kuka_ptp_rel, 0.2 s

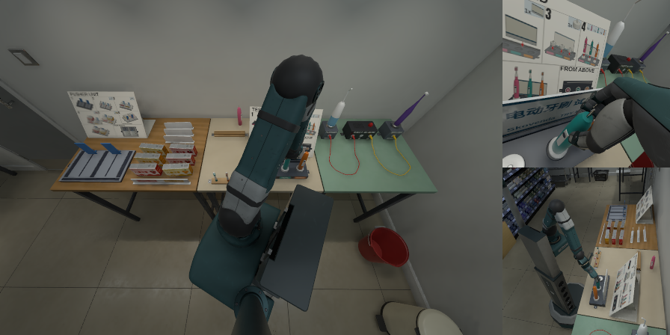R joints 98 33 133 -24 21, 23 -464 171, 21 -9 -97, -42 -91 -1, 21, tips 16 25 125, 24 62 126, 6 61 125. Torso joints 777. Base. Head -64 57. Camera -29 110 895, 24 -48 -84, -90 -44 0

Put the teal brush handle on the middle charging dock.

PTP_REL {A1 -0.66, A2 -0.38, A3 -0.96, A4 2.25, A5 -8.09}
GRIP(6.4)
